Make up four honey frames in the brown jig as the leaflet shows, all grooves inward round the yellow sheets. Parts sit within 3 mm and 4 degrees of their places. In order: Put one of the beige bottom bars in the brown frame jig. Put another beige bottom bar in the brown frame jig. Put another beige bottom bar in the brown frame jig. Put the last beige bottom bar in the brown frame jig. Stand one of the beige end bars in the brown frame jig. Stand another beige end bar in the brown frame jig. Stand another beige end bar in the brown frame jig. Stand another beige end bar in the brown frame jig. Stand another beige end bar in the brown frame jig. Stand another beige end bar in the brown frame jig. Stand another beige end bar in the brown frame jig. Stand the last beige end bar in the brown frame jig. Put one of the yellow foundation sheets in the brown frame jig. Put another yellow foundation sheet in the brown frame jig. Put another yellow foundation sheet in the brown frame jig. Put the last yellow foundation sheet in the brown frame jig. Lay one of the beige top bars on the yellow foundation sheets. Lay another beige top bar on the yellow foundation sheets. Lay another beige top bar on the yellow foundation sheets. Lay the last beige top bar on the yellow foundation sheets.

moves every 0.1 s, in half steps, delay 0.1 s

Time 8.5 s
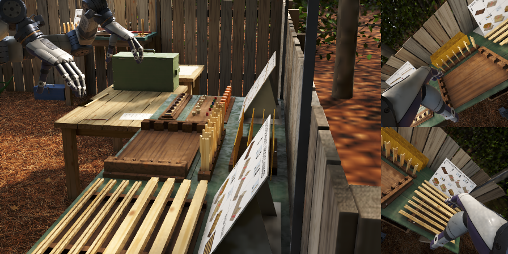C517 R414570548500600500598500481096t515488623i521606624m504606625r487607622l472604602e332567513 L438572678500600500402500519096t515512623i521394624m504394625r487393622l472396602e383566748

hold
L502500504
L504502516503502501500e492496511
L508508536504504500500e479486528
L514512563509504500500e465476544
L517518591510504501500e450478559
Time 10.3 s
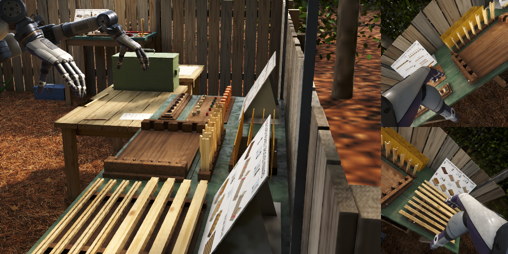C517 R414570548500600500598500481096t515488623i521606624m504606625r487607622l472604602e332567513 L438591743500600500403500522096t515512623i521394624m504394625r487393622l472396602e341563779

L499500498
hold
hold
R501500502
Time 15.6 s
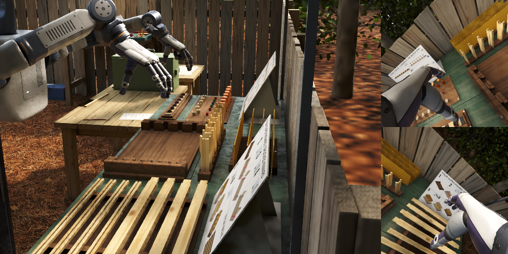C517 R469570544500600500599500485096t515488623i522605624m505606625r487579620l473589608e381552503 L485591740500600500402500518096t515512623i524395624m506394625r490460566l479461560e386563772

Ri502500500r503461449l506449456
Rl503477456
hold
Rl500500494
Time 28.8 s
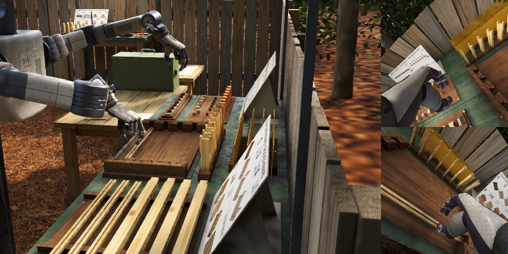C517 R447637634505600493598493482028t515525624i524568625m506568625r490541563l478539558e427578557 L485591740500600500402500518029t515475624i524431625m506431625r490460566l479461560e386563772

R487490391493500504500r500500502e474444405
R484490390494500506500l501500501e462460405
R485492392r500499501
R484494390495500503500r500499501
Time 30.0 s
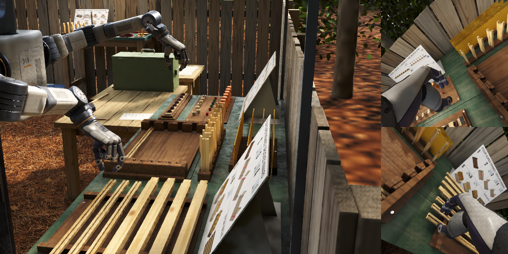C517 R437636567499598482598498482028t515525624i524568625m506568625r490540566l479539560e383565503 L485591740500600500402500518029t515475624i524431625m506431625r490460566l479461560e386563772

R479512391493502504500
R479512393
R477512394494500501500
R478510396494500501500
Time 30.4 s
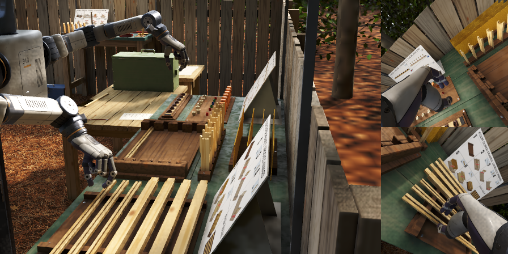C517 R433638545497598478598499481028t515525624i524568625m506568625r490540566l479539560e359567495 L485591740500600500402500518029t515475624i524431625m506431625r490460566l479461560e386563772

R482510408495500503500
R485508422
R490506444496500502500
R493504465
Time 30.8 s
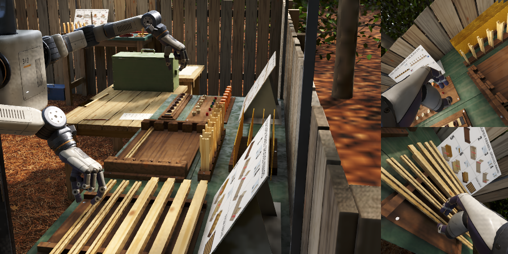C517 R429640525495597475598500482028t515525624i524568625m506568625r490540566l479539560e343568494 L485591739500600500402500518029t515475624i524431625m506431625r490460566l479461560e386563772

R496502484
R499500494
hold
hold
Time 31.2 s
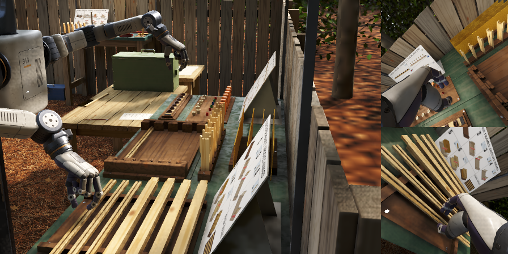C517 R429640523495597474598500482028t515525624i524568625m506568625r490540566l479539560e341568494 L485591740500600500402500518029t515475624i524431625m506431625r490460566l479461560e386563772

hold
R501512502
R501522502
R502524499499500498500
R502520499503500496500
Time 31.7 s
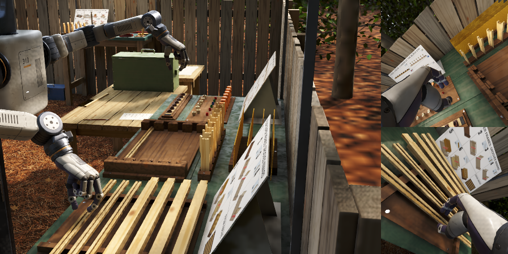C517 R429643523495597474598500481028t515525624i524568625m506568625r490540566l479539560e343568494 L485591740500600500402500518029t515475624i524431625m506431625r490460566l479461560e386563772

R495518498513500495500
R489514497527500490500
R485510494533500485500
R485508494533498482500
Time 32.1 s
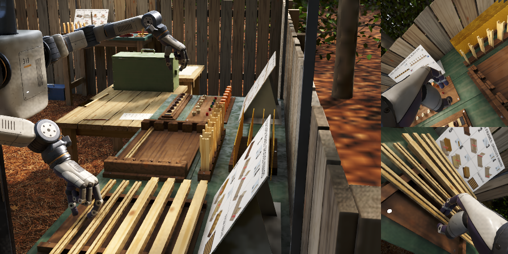C517 R428646523500599486598498481028t515525624i524568625m506568625r490540566l479539560e335569495 L485591740500600500402500518029t515475624i524431625m506431625r490460566l479461560e386563772

R489506497522500486500
hold
R501498502502500499500
hold
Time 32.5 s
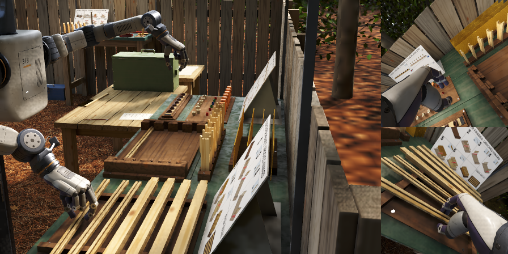C517 R426647523508600499598492481028t515525624i524568625m506568625r490540566l479539560e329569496 L485591740500600500402500518029t515475624i524431625m506431625r490460566l479461560e386563772

hold
hold
Rt500504500i500496500m500495500
R502502499
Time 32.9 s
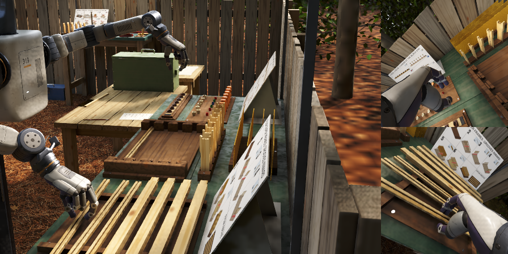C517 R426647523507600499598493481026t515526624i524567625m506568625r490540566l479539560e329569496 L485591740500600500402500518029t515475624i524431625m506431625r490460566l479461560e386563772

Ri500496500m500495500
Rt500503500i500496500m500495500
Rt500503500i500496500m500495500
Rt500503500i500495500m500497500
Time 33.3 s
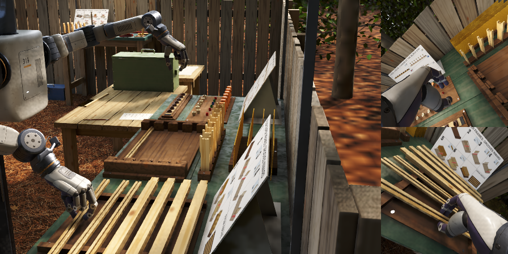C517 R427647523507600499598493481017t515530624i524562625m506562626r490540566l479539560e329569496 L485591740500600500402500518029t515475624i524431625m506431625r490460566l479461560e386563772

Rt500498500i500495500m500500499
Rt500503500i500499500m500497499
Rt501512497i499496498m500493497r500500498l500501498
Rt502521493i498493497m499490496r500500497l500500497
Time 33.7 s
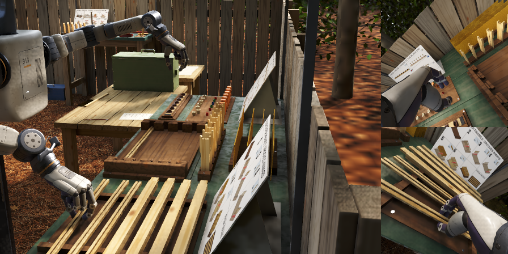C517 R427647523507600499598493481017t515529625i524560626m506561625r490540566l479539560e329569496 L485591740500600500402500518029t515475624i524431625m506431625r490460566l479461560e386563772

Rt502523492i498491496m499489495l501500497
Ri498490497r500500497l501500497
R499494503r500500497
R501484506l500500498
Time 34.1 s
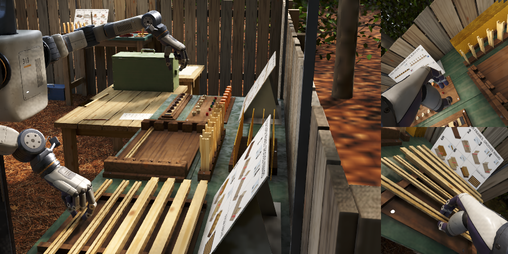C517 R427647523507600499598493481014t515531624i523560625m506560625r490540562l479539556e329569496 L485591740500600500402500518029t515475624i524431625m506431625r490460566l479461560e386563772

R505468518r500500497l500500498
R511456533
R518452554i499490496r500501497l500501498
R527458579
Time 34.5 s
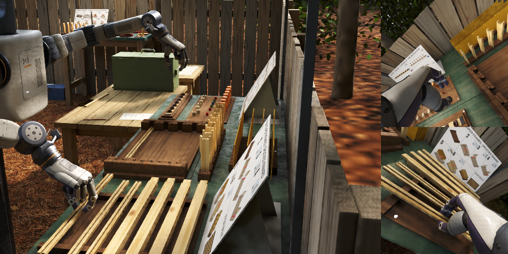C517 R428640528507600499598492481014t515531624i523560625m506560625r491540559l479539554e331568495 L485591739500600500402500518029t515475624i524431625m506431625r490460566l479461560e386563772

R534470596
R538482604r499501499l500501498e621492493
R538494604e636490504
R538498604e643488516
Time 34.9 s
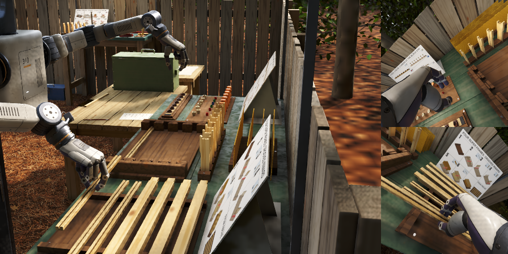C517 R435635547507600499598493481014t515531624i524560625m506560625r490541557l479541552e354567494 L485591740500600500402500518029t515475624i524431625m506431625r490460566l479461560e386562772

R536500608m499489495r500501499l500501499e645492528
R534498609
R530498606
R529498607
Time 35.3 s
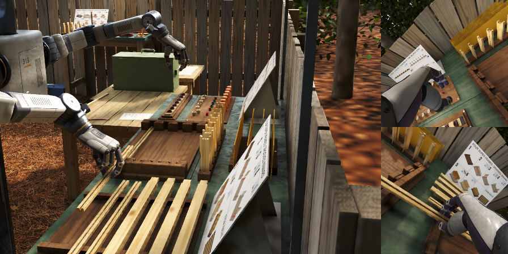C517 R442635569507600499598493481014t515531624i524560625m506560625r490542556l478542551e383566502 L485591740500600500402500518029t515475624i524431625m506431625r490460566l479461560e386563772

R529500607
R530500609
R530498609e605502589
R530498606
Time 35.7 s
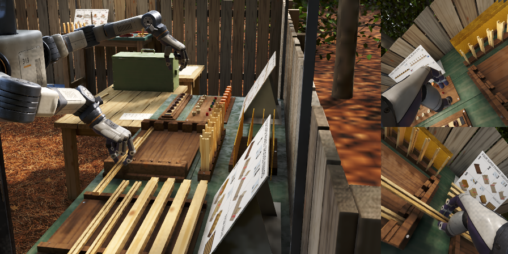C517 R447635591507600499598493481014t515531624i524560625m506560625r490542556l478542551e406568519 L485591739500600500402500518029t515475624i524431625m506431625r490460566l479461560e386563772

R530500606
R530500609
R529500607
R530500609497498499500
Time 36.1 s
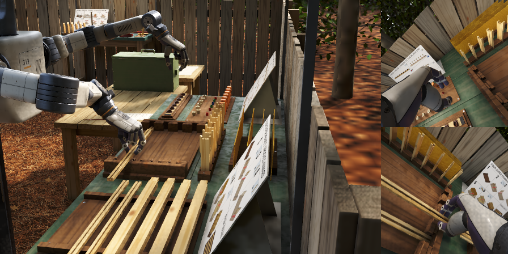C517 R453635613507600499598493481014t515531624i524560625m506560625r490542556l478542551e421570540 L485591740500600500402500518029t515475624i524431625m506431625r490460566l479461560e387563772

R529502607
R529502607
R529502607498500501500
R529504607
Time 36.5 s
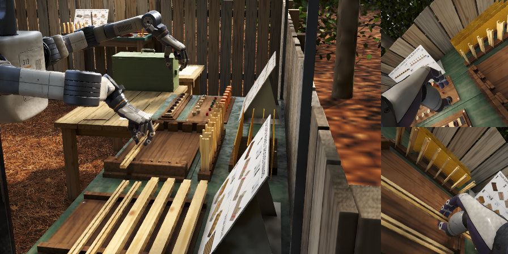C517 R459635635507600497598493482014t515531624i524560625m506560625r490542556l478542551e429571562 L485591740500600500402500518029t515475624i524431625m506431625r490460566l479461560e387563772

R527504599497500499500e511524601
R523502585e502544583
R518502567499498498500e496552564
R512502543e495538541
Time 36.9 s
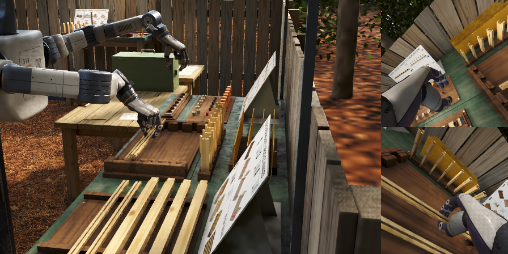C517 R464636654506600495598493482014t515531624i524560625m506560625r490542556l478542551e430579580 L485591740500600500402500518029t515475624i524431625m506431625r490460566l479461560e386563772

R506500524e496520522
R502500508500500500500
R501500502
hold
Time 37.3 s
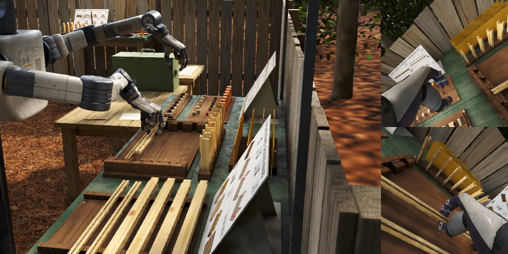C517 R466636659506600494598493482014t515531624i524560625m506560625r490542556l478542551e429581583 L485591740500600500402500518029t515475624i524431625m506431625r490460566l479461560e386562772

hold
Rt501521493r500501499l501499502
hold
Rl501499502
Rl501498501
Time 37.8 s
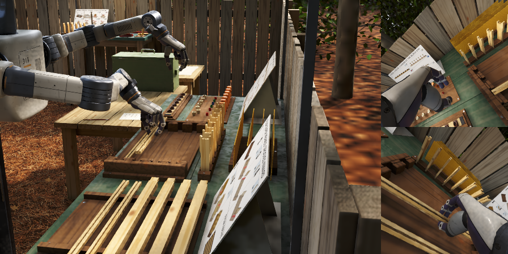C517 R466636659507600495598493483014t514531624i524559625m506560625r490543556l479539553e429581583 L485591740500600500402500518029t515475624i524431625m506431625r490460566l479461560e386562772

hold
Rl501498501
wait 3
R500504500500504500500
R499508498501506502500
R499516498501506502500
R502522499
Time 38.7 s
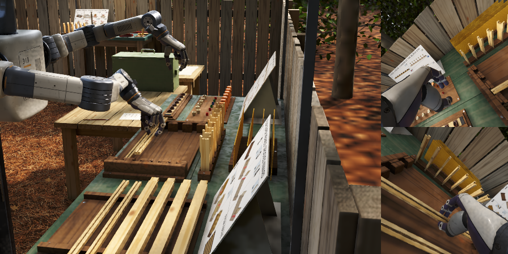C517 R466637659506600495598493480014t514531624i524559625m506560625r490543556l479538553e429582583 L485591740500600500402500518029t515475624i524431625m506431625r490460566l479461560e386562772

R501526502502502499500
R500524504504500500500
R501530502504500500500e493534495
R502534499504500498500e488548491
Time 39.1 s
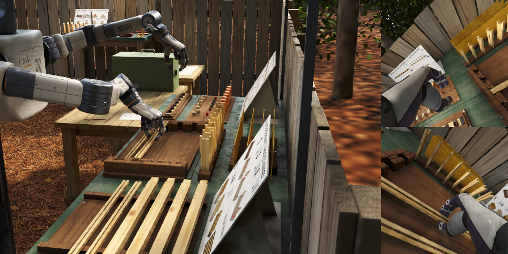C517 R466642659506600497598494479014t514531624i524559625m506560625r490543556l479538553e428586583 L485591740500600500402500518029t515475624i524431625m506431625r490460566l479461560e386563772

R499534498e488544495
R500526500e493522499
R500516500
hold
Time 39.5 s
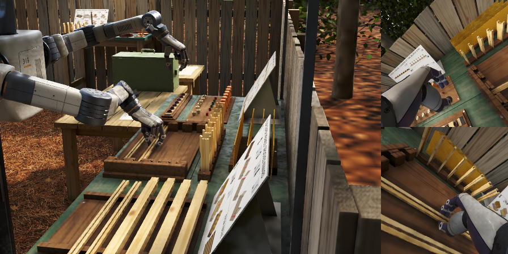C517 R466648659506600498597493479014t514531624i524559625m506560625r490543556l479538553e427592583 L485591739500600500402500518029t515475624i524431625m506431625r490460566l479461560e386562772

hold
hold
R500506500t501516495i499493497m500492496l500499501
Rt500506499i500498499m500497499l500500501
Rt500499500i500501500m500501500l500501500
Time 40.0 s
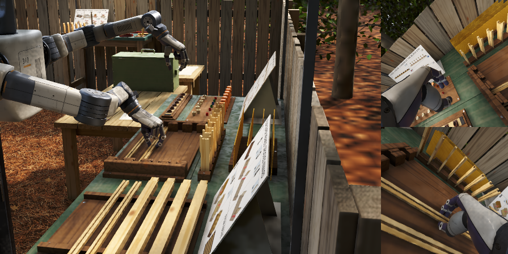C517 R466648659507600498597493479014t514531624i524560625m506560625r490543556l479538554e427592583 L485591739500600500402500518029t515475624i524431625m506431625r490460566l479461560e386562772

R500502500t500496500i500503500m500503500l500501500
R500494500t500494500i500505500m500505500
R500482496t501494500i500507500m500507500r500498504l500500502
R496464480498500501500t501497500i500505500m500505500r500499503l501500503
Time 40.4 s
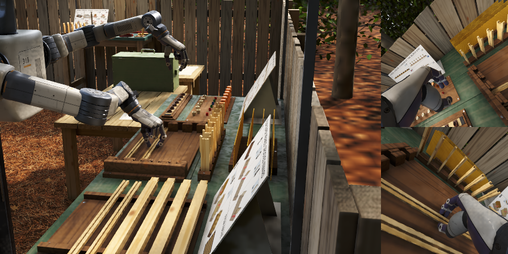C517 R466647659506600498597493479025t514526624i524565625m506566625r490542556l478539554e427591583 L485591740500600500402500518029t515475624i524431625m506431625r490460566l479461560e386562772

R491456459r500498507
R487462430496500502500t500501500r500499504
R482474408495500503500t500501500l500500502e498484412
R479482395495500503500r500500502e490490403
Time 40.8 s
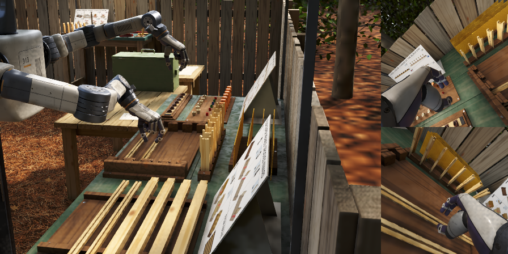C517 R463639643505600495598494479027t515526624i524568625m506568625r490541562l479539557e428586570 L485591740500600500402500518029t515475624i524431625m506431625r490460566l479461560e386563772

R479484393495500503500m501500500l500500502e484488399
R480484392495498503500r500500502e481464399
R479488393493498504500r500500502l500500502e479452407
R478490392493500504500r500500502
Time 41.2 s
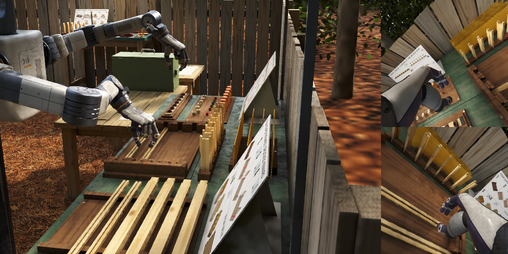C517 R459636624504600492598494480027t515526624i524568625m507568625r490541564l479539559e424580550 L485591740500600500402500518029t515475624i524431625m506431625r490460566l479461560e386563772

R478492392494500506500
R479494391496500505500
R480494392495500503500
R479498393495500503500
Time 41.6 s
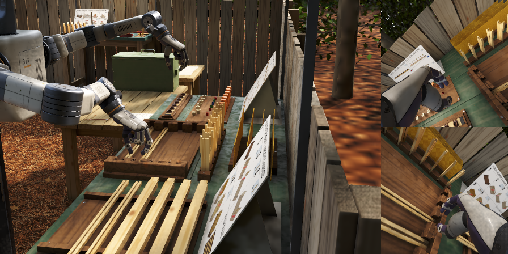C517 R455635601502599489598496480027t515526624i524568625m507568625r490541566l478539560e415576530 L485591739500600500402500518029t515475624i524431625m506431625r490460566l479461560e386563772

R479500393493500504500
R478502392493500504500
R478502392495500503500
R478506392495500503500
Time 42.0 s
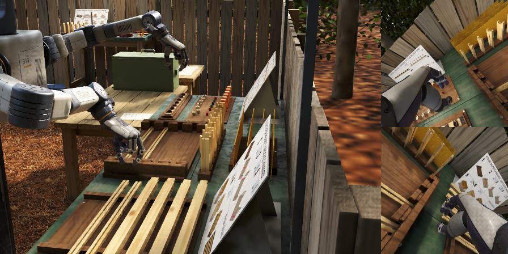C517 R450635577500599484598497480027t515526624i524568625m507568625r490541566l478539560e399573513 L485591740500600500402500518029t515475624i524431625m506431625r490460566l479461560e386563772

R479508391495500503500
R479510391493500504500
R479512393495500503500
R479512395494500501500
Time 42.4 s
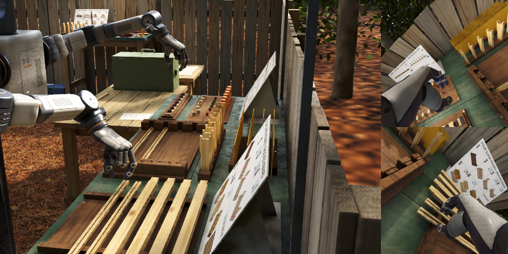C517 R446637557498598481598499481027t515526624i524568625m507568625r490541566l478539560e380571501 L485591740500600500402500518029t515475624i524431625m506431625r490460566l479461560e386563772

R478512392494500501500
R478512392495500503500
R479512395495500503500
R482512408495500503500
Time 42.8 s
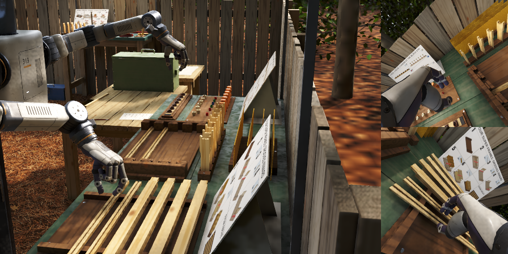C517 R441639533496597477598499481027t515526624i524568625m507568625r490541566l478539560e360570495 L485591740500600500402500518029t515475624i524431625m506431625r490460566l479461560e386563772

R485510422
R488506445496498502500
R492504464
R498502483
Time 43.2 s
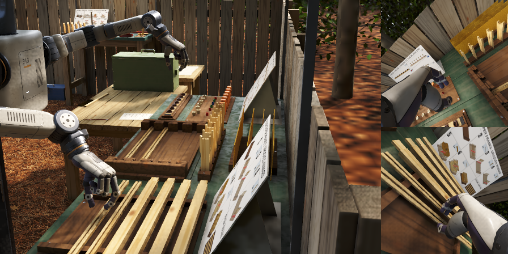C517 R439641523495597475598500482027t515526624i524568625m507568625r490541566l478539560e351569494 L485591740500600500402500518029t515475624i524431625m506431625r490460566l479461560e386563772

R500500496
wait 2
R500500500
R500504500
R502514499
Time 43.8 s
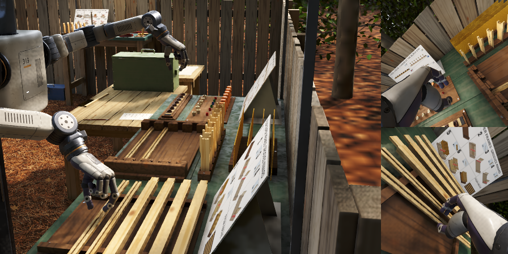C517 R439641522495597475598500482027t515526624i524568625m507568625r490541566l478539560e350569494 L485591740500600500402500518029t515475624i524431625m506431625r490460566l479461560e386563772

R502520499500502500500
R502522499
R497518499507500496500
R489516497520498491500
